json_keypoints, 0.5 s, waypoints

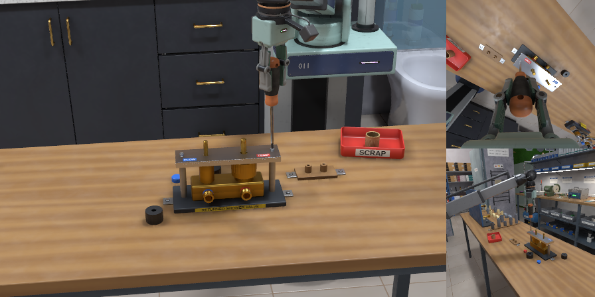R 831 -266 272, 0 -1 -100, 63 -77 0, 30. Base. Camera 2130 -461 798, -89 6 -46, 8 100 -2
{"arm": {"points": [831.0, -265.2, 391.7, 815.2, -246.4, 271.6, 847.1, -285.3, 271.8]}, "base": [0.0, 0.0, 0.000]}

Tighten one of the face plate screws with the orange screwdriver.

{"arm": {"points": [831.5, -264.9, 394.8, 815.5, -252.0, 274.8, 847.6, -277.9, 274.8]}, "base": [0.0, 0.1, 0.000]}
